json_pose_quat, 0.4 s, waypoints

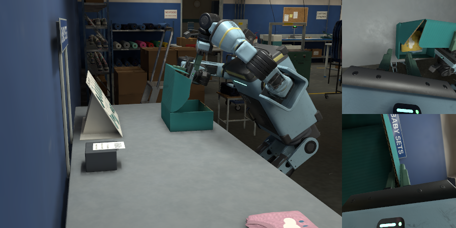R 543 16 292, 86 41 31, -34 -1 94, 7. L 488 210 324, 20 -23 -95, -21 -96 19, 34. Base. Camera 965 1810 515, -21 -95 -24, -98 22 0
{"right": {"position": [0.543, 0.016, 0.292], "rotation": [0.479, 0.278, 0.516, 0.654], "gripper": 0.007}, "left": {"position": [0.488, 0.210, 0.324], "rotation": [0.107, 0.983, -0.095, 0.112], "gripper": 0.034}, "base": [0.000, 0.000, 0.000]}

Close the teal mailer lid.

{"right": {"position": [0.544, 0.016, 0.292], "rotation": [0.476, 0.281, 0.519, 0.652], "gripper": 0.008}, "left": {"position": [0.489, 0.210, 0.324]}}
